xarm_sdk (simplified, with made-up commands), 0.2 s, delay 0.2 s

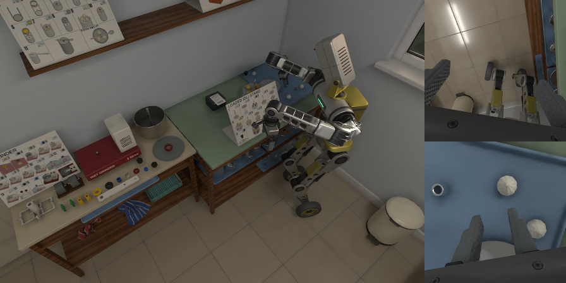R 109 -502 903, -26 19 -95, 59 81 0, 32. L 490 231 1165, 0 0 -100, 0 -100 0, 110. Base. Camera 839 1038 2154, -6 -64 -76, -99 12 -3
right.set_servo_cartesian([109.0, -502.2, 902.9, 179.8, -18.9, 144.2])
right.set_gripper_position(251)
left.set_servo_cartesian([489.8, 231.2, 1165.5, 180.0, -0.1, 0.0])
left.set_gripper_position(850)
base.move(0.0, 0.0, 0.0)

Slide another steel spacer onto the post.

right.set_servo_cartesian([26.0, -534.9, 875.5, 180.2, -19.7, 142.9])
left.set_servo_cartesian([489.7, 230.9, 1165.7, 180.0, -0.1, 0.0])
base.move(-0.3, 0.0, 0.0)
